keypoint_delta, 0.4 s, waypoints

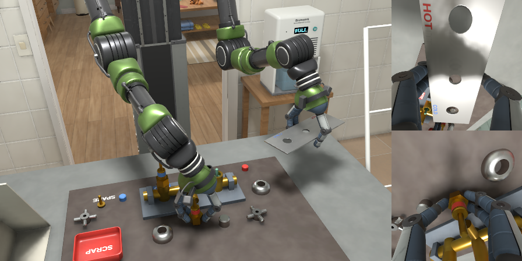R -24 648 670, -5 100 2, -98 -5 20, 25, tips 0 -21 145, 12 21 147, -12 20 146. L 282 540 850, 0 100 1, 59 1 -81, 56, tips 0 38 145, 12 -35 146, -12 -35 146. Base. Camera 693, -2 51 86, 100 4 0

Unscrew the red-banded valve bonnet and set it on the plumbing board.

R500510499484500501513502496t500512496i500489497m500492498 L500500501491499510509499488t500492499i500504500m500503501 B500500500
